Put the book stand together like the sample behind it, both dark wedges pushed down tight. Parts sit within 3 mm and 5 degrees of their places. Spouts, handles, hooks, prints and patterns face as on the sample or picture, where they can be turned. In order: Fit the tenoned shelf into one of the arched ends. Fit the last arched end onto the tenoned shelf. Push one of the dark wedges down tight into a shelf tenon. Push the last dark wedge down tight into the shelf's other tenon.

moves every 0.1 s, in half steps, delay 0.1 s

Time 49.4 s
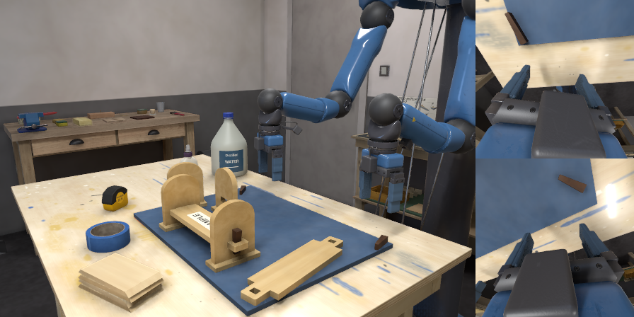C514 R522590539500600500466500594094e585539587 L584590473500600500466500594094e650555511

hold
R492488515497502505500 L484502500
R477470538494506513500 L460508500500498502500
R466454556491508520500 L436512501
R458444569487510524500 L420514504498498502500
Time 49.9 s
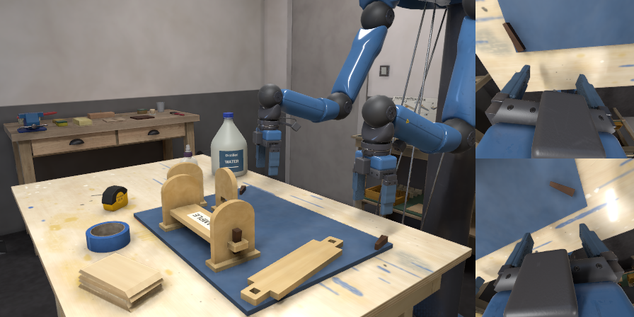C514 R518583546491599496470501595094e587543593 L576591473499600500466500594094e645554509

R453440576486512526500 L411514503499496504500
R453438576486512526500 L411516501501496504500
R459444567489510524500 L423514499501496504500
R467456553493508519500 L441510499
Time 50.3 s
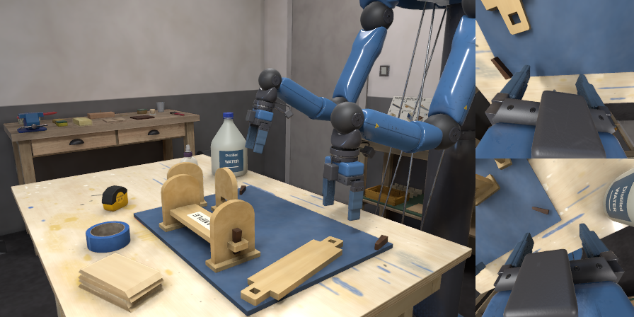C514 R508570562471595487477506597094e590547602 L557595474497600500463499593094e631549505

R479470535494506513500 L464506499
hold
hold
hold
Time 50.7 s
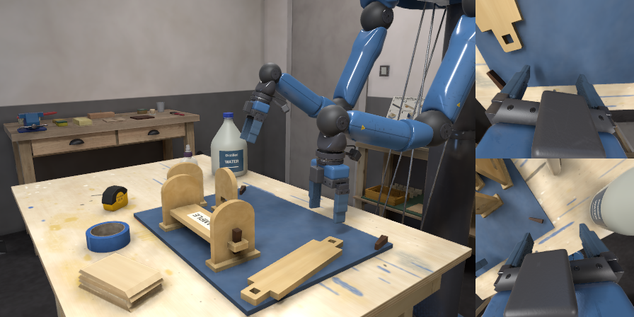C514 R505567566465593485479508598094e591547604 L552596474497600500463499593094e628548504

hold
L500500500
B504500505
B510501513
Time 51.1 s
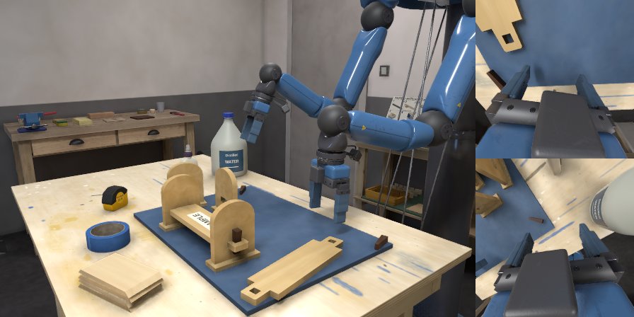C514 R505567566465593485479508597094e590547603 L553596473496600500462499593094e628548503

B517503522
B522504529
B526504534
B529504537
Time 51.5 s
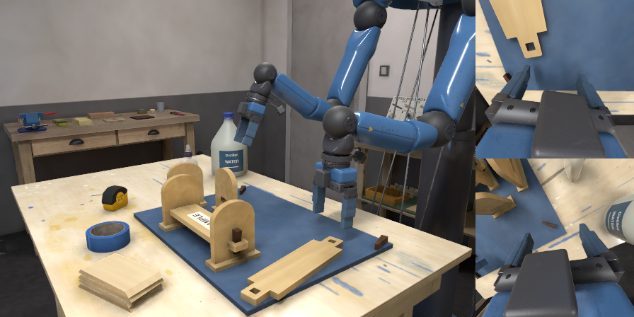C514 R498567548467593482471508595094e580547593 L553596459497600499454499589094e626548496

B530505539
B529505540
B527504537
B524504533
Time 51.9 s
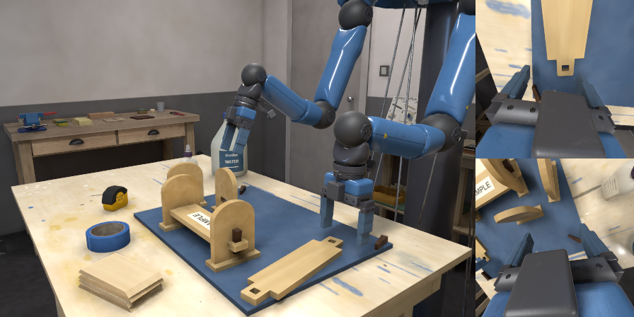C514 R491567521469593478460508591094e567547576 L556596440497600499444499583094e624548486

B520503527
B515502520
B509501512
hold
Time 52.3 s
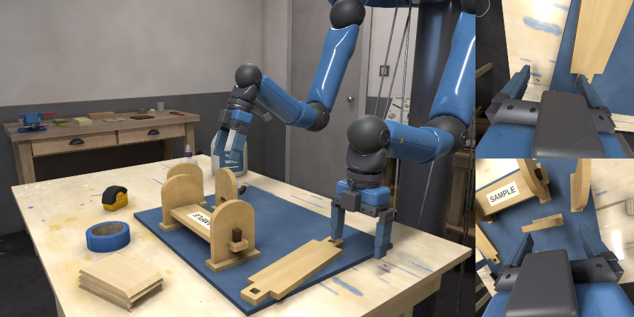C514 R488567506471593477454508588094e561547566 L559596430497600499439499579094e624548480

R503496506
hold
hold
hold
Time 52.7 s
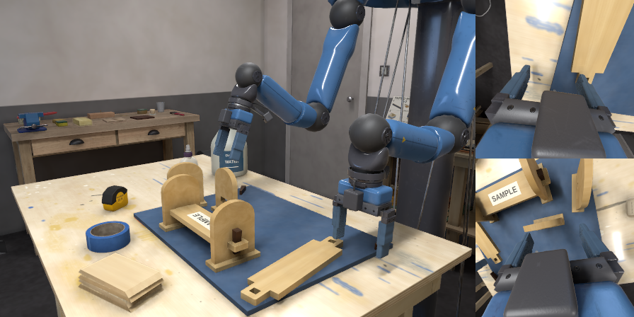C514 R489566507471593476454508588094e561547566 L560595431497600499439499579094e624548480

hold
R478502513503504504466 L475500496500496500500
R456500531503508510500 L453498495500494498500
R437498540502510514500 L435496495502492498500
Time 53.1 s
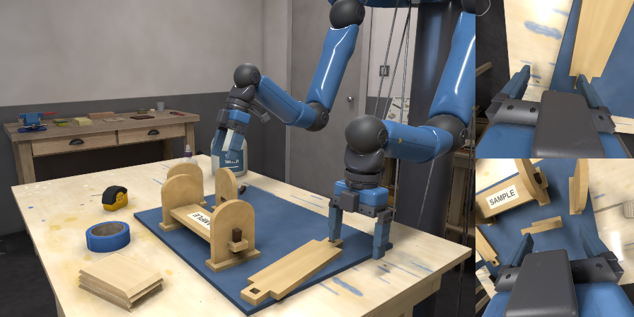C514 R484567510467592479456505590094e560547567 L554596429497600499437499578094e620546478

R427500541501512518500 L422498493502488498500
R434502530501512518500 L416498492502488498500
R450504516500510514500 L420498492502488498500
R474500504499506508500 L436498491500492500500
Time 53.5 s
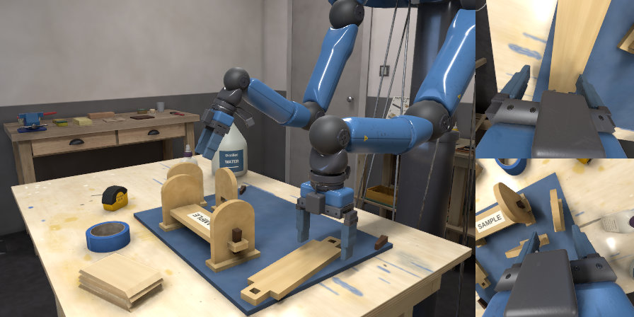C514 R470567516455587482463500593060e558547568 L537596428500600500430500571094e604535471

R494498501 L454498493500494500500
L478498499
hold
hold
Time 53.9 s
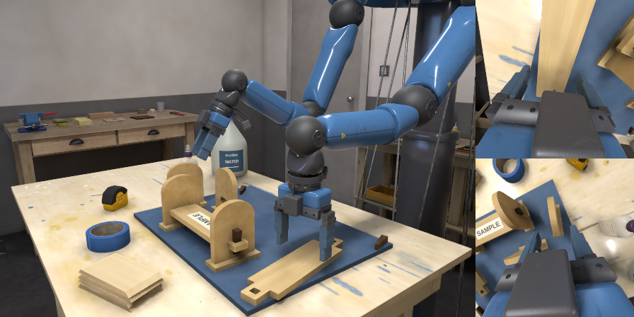C514 R469567516453587482464500593060e558547568 L530596427500600500428500569094e598529469

hold
hold
L500500498
R494512499500500500474 L500508500
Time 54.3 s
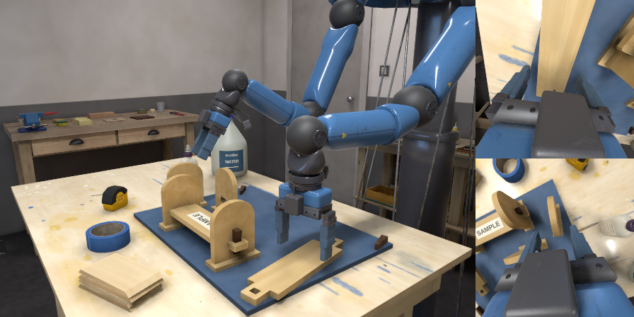C514 R469567516453587482464500593060e558547568 L530596427500600500428500570094e598529469

R485534494 L502524502500498500500
R476550491500498500500 L502536502
R470556490 L500538500
R468556489 L500528500
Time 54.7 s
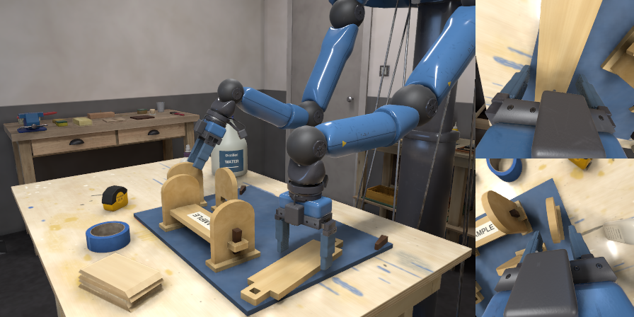C514 R464577515454587482464500593040e556546568 L531603427500600500428500569094e597528468

R474548490 L500512500
R485532492
R493512497
hold
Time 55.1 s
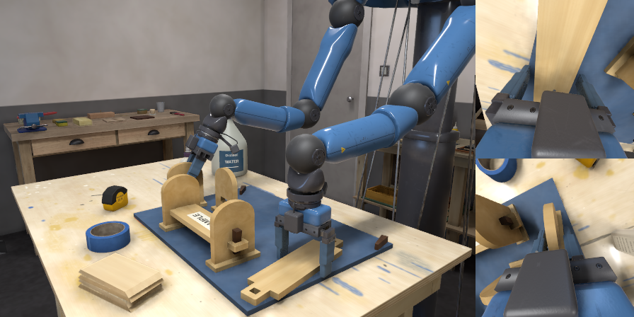C514 R460585513454587482463500593034e554544567 L530604427500600500428500569094e597528468

hold
R502500502500500500466 L502498500500500500460
L500500500500500500460
L500500500500500500460
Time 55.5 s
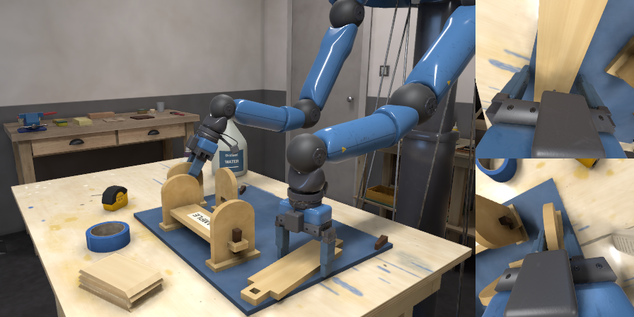C514 R460585513454587482463500593034e554545567 L531604427500600500428500569085e597528468

R500498500 L500498500500500500460
L500498500500500500460
L500498500500500500490
L500498502500500500490
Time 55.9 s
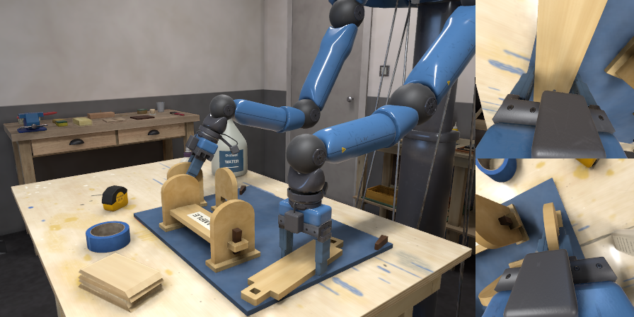C514 R460585513454587482463500593019e554545567 L531604427500600500428500569073e597528468

L500498502500500500490
R500492500 L500492500
R500480500 L502480500
R500474500 L502474500
R502474502 L502474502
R502480502 L500478502
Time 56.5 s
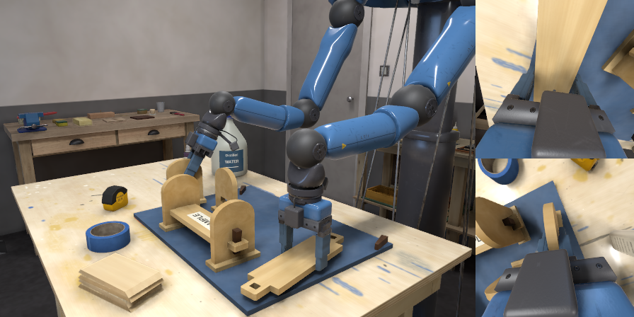C514 R460581513454587482463500593019e553544566 L531600427500600500428500569073e598529469

hold
hold
R500498500
hold
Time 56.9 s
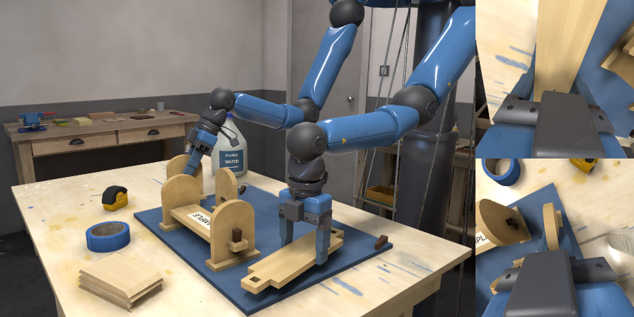C514 R460579513454587482463500593019e553544566 L531599428500600500428500569073e598529469

hold
hold
R504496501 L502496502
hold
R502498502
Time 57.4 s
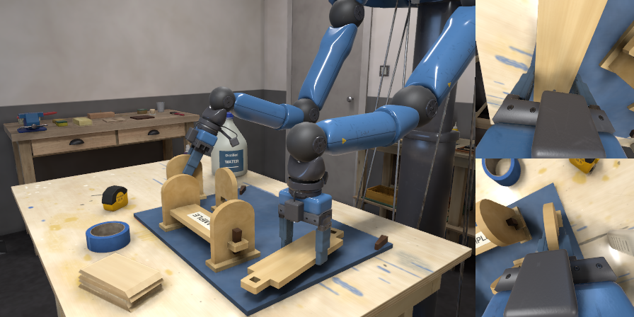C514 R460579513454587482463500593019e553544566 L531598428500600500428500569073e598529469

hold
hold
R532496509 L501470508495510505500
R563494517 L501440518491520507500
R586492522498502502500 L502422528487524510500
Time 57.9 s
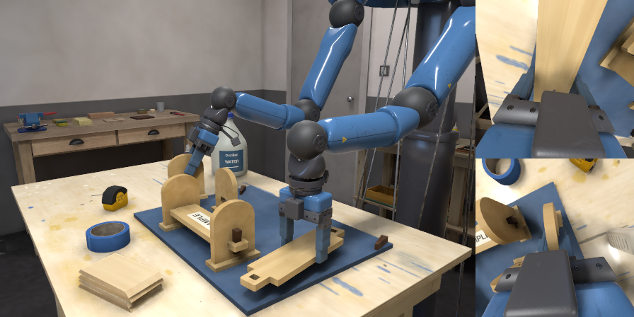C514 R465579514454587482463500593019e559547569 L530594429498600498431500573073e601533472

R599492524 L503412534485528510500
R604498523 L503414534487532510500
R602506521 L500418530487532510500
R598516522 L498428529489532508500
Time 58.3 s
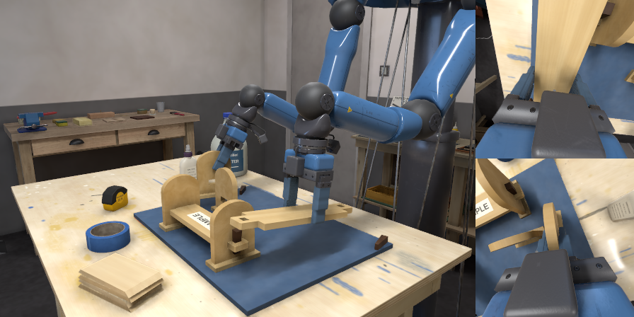C514 R486578519452586482464500593019e575554578 L531576436488599489449503586073e606539479

R594520522 L498436529489532506500
R580520521 L500444528489532506500
R561516515 L502452528490534503500
R534508509502502500500 L502462528492534501500
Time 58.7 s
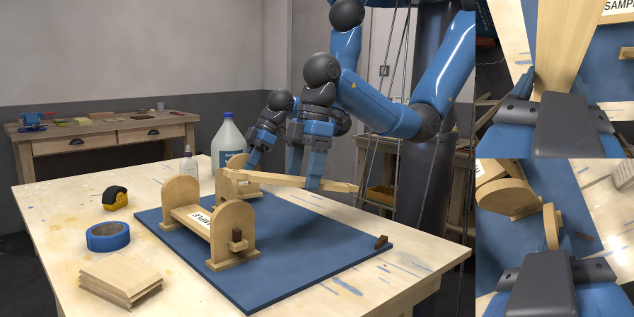C514 R505582524453586482464500593019e589556589 L531563442480597485472509596073e608541482

R510502502 L504472526492534501500
R500500498500500498500 L503484522494534499500
L503492522493534497500
L505498521493534497500
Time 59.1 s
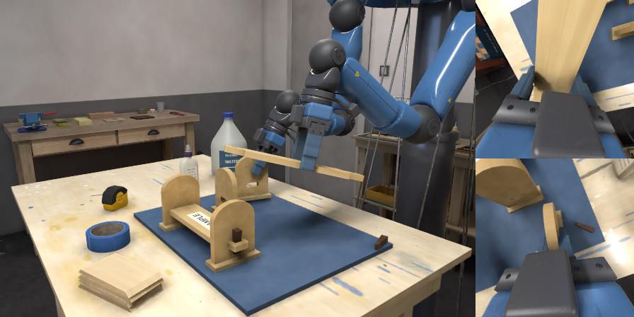C514 R508583524453587483465500594019e589556589 L532558448477596485499515599073e609542484

L507504521495534495500
R502498502 L507512521495534493500
L505516521495534493500
L502520524497532492500
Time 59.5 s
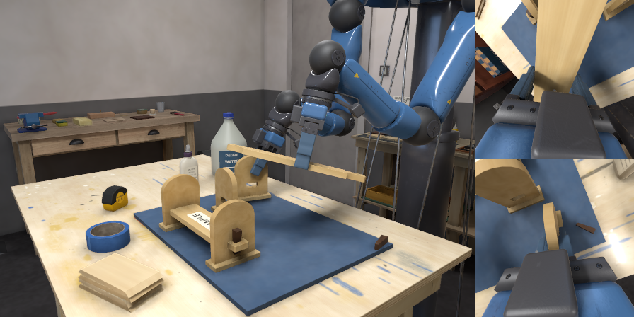C514 R508583524453587483465500594019e589556589 L533560452478597487526519595073e610543486

L500524526499532492500
L498528527499534492500
L496530529499534492500
L494534531499534492500
